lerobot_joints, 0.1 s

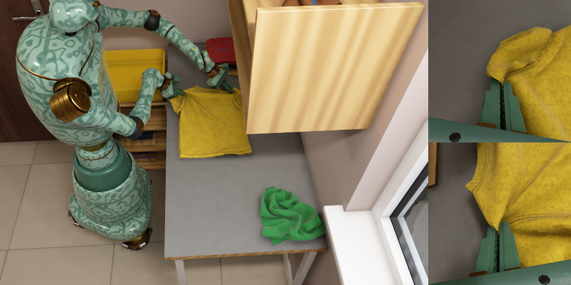R joints 37 -13 -75 76 146 87 58, 421 185 831, 61 24 -75, 4 -96 -28, 3. L joints 70 31 -93 69 54 -35 -152, 656 175 832, 63 -23 -75, -59 -77 -26, 2. Torso joints 356. Base. Camera 430 -1213 2193, 6 62 -78, 99 -10 0
{"right_j1.pos": 36.6, "right_j2.pos": -12.9, "right_j3.pos": -75.3, "right_j4.pos": 76.2, "right_j5.pos": 146.4, "right_j6.pos": 86.9, "right_j7.pos": 58.4, "right_grip.pos": 3, "left_j1.pos": 69.8, "left_j2.pos": 30.6, "left_j3.pos": -93.0, "left_j4.pos": 68.5, "left_j5.pos": 53.6, "left_j6.pos": -35.3, "left_j7.pos": -151.5, "left_grip.pos": 2, "t1.pos": 355.7, "forward.pos": 0.0, "left.pos": 0.0, "turn_left.pos": 0.0}

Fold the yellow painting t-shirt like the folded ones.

{"right_j1.pos": 36.4, "right_j2.pos": -12.9, "right_j3.pos": -77.4, "right_j4.pos": 75.0, "right_j5.pos": 144.8, "right_j6.pos": 83.3, "right_j7.pos": 62.9, "right_grip.pos": 0, "left_j1.pos": 69.5, "left_j2.pos": 30.7, "left_j3.pos": -93.3, "left_j4.pos": 67.6, "left_j5.pos": 53.8, "left_j6.pos": -34.2, "left_j7.pos": -152.4, "left_grip.pos": 0, "t1.pos": 355.6, "forward.pos": 0.0, "left.pos": 0.1, "turn_left.pos": 0.0}
